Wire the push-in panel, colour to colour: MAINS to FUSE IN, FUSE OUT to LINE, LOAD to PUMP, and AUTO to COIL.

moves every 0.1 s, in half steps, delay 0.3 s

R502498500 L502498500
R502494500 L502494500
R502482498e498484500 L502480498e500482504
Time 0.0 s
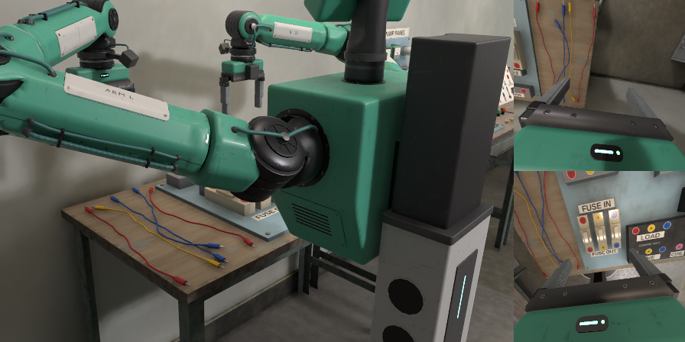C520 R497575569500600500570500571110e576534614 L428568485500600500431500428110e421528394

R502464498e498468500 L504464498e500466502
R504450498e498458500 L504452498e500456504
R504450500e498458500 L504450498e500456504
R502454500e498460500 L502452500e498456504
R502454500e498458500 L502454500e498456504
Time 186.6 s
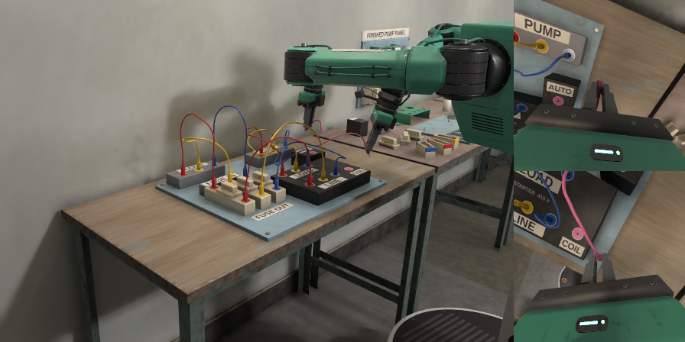C520 R595616617469595503511500599011e669536682 L553612672495600504559500581011e538545580

R472488479499476524500 L527488438479494470500
R472486479498476524500 L519490436479492468500
R472488479496476524500 L509490437479492468500e487514470
R470494481496478522500 L492490439481494468500
R472502483496482518500 L482492446483494470500
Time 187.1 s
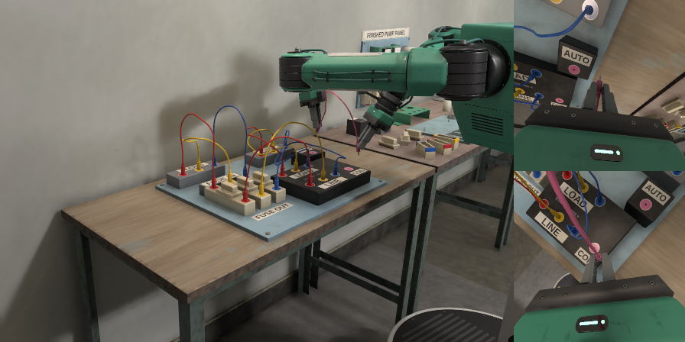C520 R586613612449586495488499599011e670538683 L560609656523596485553500585011e534548573

R485504488497490510500 L476506459486496478500
R496500496 L474514475491498489500
R502498498500500502500 L487512489
hold
R504498500 L502498500500500500500
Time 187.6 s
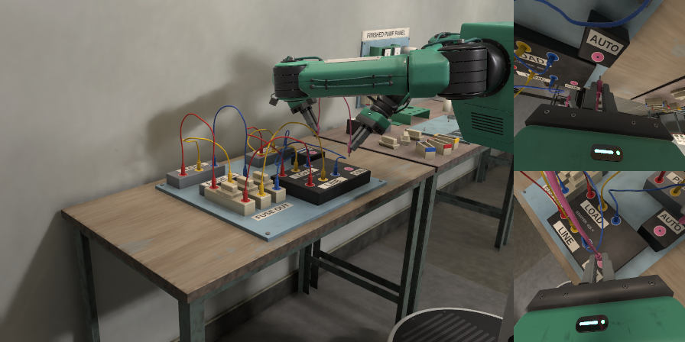C520 R580612607439578483473500596011e671543684 L556609643547584474549500587011e531552565

hold
hold
hold
hold
hold
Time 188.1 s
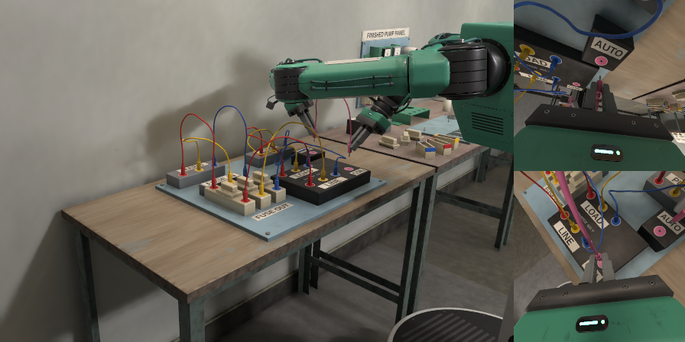C520 R580612608439577483473500596011e672544684 L555610642549583473548500587011e531554564

L504498500
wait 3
R504514500 L500510498
R508528501 L496524496
R506534501 L498532498
R504528500 L500530498
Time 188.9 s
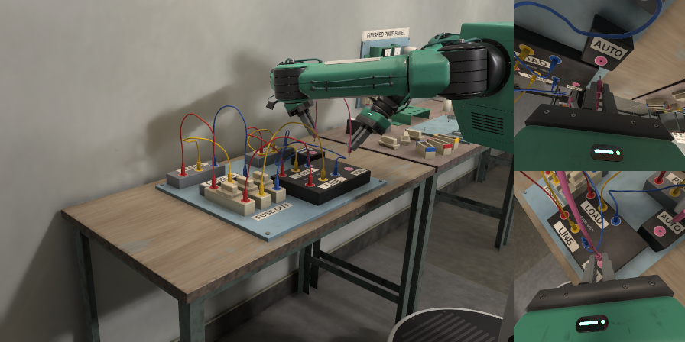C520 R580612608439577483473500596011e672544684 L555610642549583473549500587011e531554564

R504522498 L502522498e505508511
R502516500 L504514498e503500506
R502512500 L504510500e505504511
R502508500 L502508500
R502510498 L502510498
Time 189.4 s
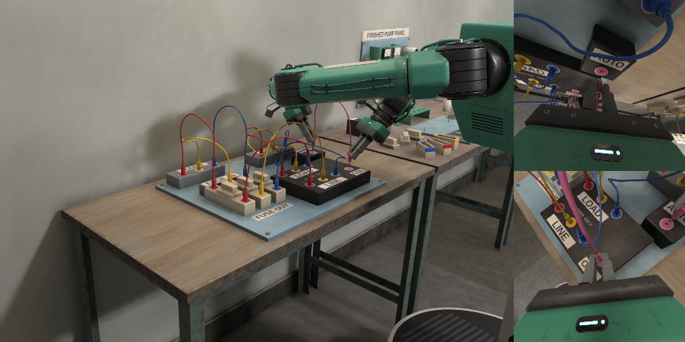C520 R580620608439577483473500596011e672550684 L554617642549583473548500587011e531557564

R502514498 L502512498
R504516498 L502516498
R502518500 L502518498
R502514498 L502514498
L504510498
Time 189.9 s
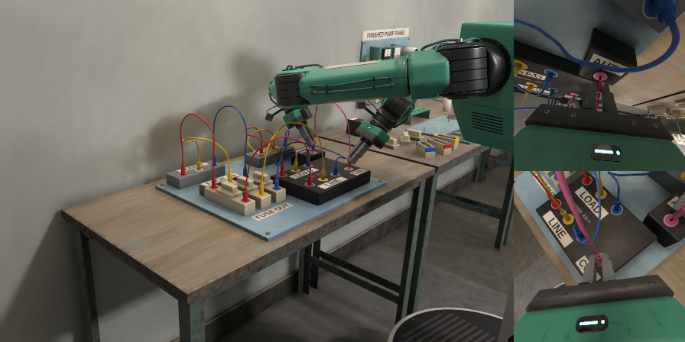C520 R580624608439577483473500596011e672552683 L554621642549583473549500587011e532558565

R502508498
hold
R502510498 L502510498
R502516500 L502518498
R500524500 L502526498
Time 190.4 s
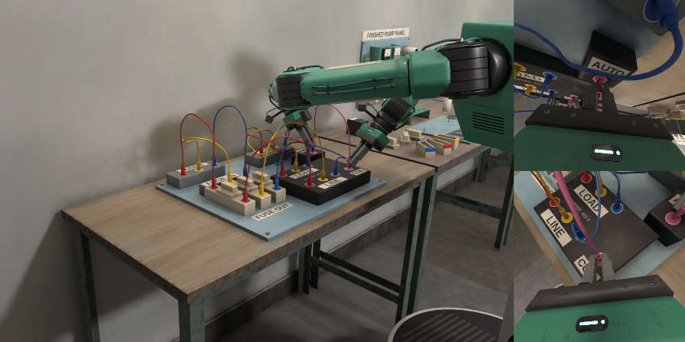C520 R580625608438577483473499596011e672554683 L554622642549583473549500587011e532559565

R500528500 L504532498
R500536498 L504534498
R500538498 L504536498
R500532500
R500516500 L502516498
